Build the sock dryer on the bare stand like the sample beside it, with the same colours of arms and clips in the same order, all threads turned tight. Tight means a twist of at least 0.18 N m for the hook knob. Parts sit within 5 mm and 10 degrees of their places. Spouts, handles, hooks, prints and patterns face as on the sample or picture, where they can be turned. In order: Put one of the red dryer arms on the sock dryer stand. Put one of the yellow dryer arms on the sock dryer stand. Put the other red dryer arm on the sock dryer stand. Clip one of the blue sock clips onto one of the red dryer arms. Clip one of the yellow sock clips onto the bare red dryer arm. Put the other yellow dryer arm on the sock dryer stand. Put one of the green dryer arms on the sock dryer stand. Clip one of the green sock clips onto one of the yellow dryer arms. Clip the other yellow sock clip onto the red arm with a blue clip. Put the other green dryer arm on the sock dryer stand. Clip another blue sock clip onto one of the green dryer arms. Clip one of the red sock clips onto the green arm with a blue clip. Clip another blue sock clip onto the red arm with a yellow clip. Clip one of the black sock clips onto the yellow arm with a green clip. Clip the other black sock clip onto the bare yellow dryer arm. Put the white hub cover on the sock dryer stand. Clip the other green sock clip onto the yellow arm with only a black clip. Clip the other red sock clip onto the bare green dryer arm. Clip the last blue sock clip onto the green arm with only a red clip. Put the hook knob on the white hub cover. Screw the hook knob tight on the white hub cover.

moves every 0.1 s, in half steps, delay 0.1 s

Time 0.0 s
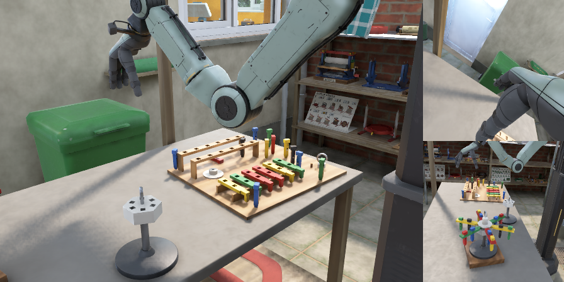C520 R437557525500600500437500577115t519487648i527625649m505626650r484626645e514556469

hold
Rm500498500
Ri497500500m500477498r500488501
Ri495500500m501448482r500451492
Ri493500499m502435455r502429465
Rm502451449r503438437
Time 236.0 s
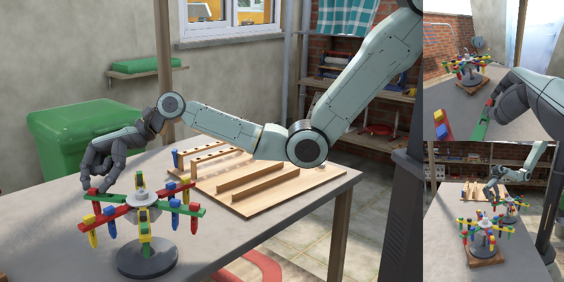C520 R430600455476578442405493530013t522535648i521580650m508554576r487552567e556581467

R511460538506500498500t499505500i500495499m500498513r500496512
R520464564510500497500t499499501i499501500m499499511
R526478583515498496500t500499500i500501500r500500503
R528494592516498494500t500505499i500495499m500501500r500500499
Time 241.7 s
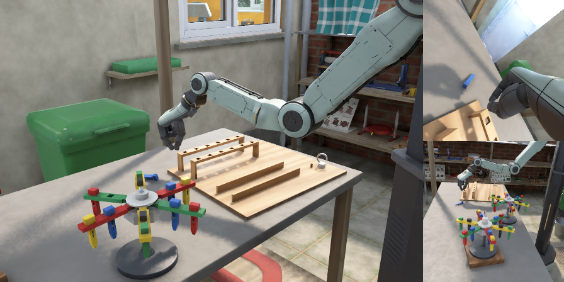C520 R466618564505599516405500530000t519547649i522568650m508552587r487548577e559573497

Rt500503500i501494500
Rt501505498i501494498
Rt501510496i502489496m500500497r500500497
R500492500498502501500t501508498i501493498m500499496r500500496
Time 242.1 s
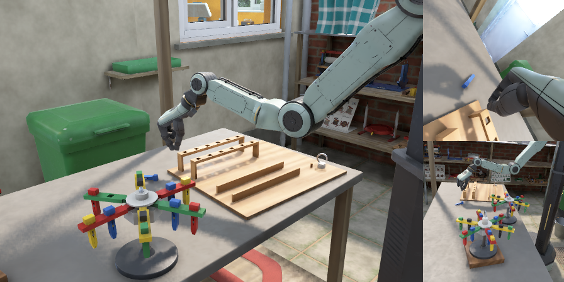C520 R466618564505599516405500530000t520549648i523564650m508552589r487548579e559573497

R499482498498506501500t500505499i500496499
R496482495494514502500t500501499i500499499m500500499r500500499
R492490494490522503500t500493500i499506500m500501502r500500502
R489500493488528505500t500487500i498513500m500501503r500500504
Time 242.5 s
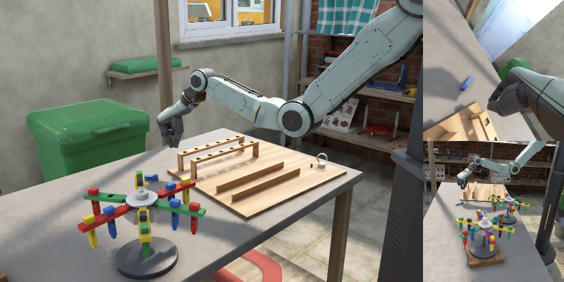C520 R465615563505599511408500540000t519548648i522565650m508552586r487548576e558572497

R489506493487532506500t500486500m500501503
R491508492486534509500m500500502
R489508491486534509500
R491508489488532510500
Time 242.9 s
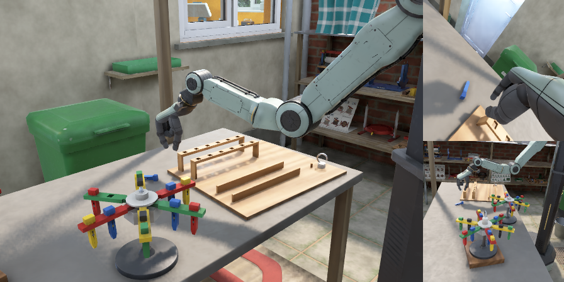C520 R463616561501600501420500560010t519535648i520577651m508553589r487548580e557572496

R491508492489532512500
R492510491489532512500
R491510489491532511500
R491510489492534512500
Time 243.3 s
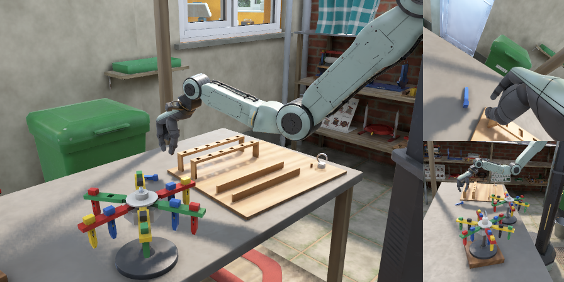C520 R460618559490599493440500580011t519534648i520577651m508552590r487548580e557574493

R492510491490534513500
R493510488492532515500
R493510488493532514500
R493510488493534514500
